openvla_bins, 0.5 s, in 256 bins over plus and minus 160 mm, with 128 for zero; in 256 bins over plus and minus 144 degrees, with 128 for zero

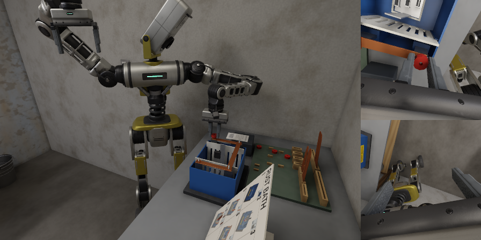R -345 -242 672, 2 92 39, -99 8 -14, 110. L 159 70 922, 2 92 40, -92 -14 36, 24. Base. Camera 601, -2 -92 -39

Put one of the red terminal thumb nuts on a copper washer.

128 128 128 128 128 128 255 128 128 128 128 135 131 86 128 128 128
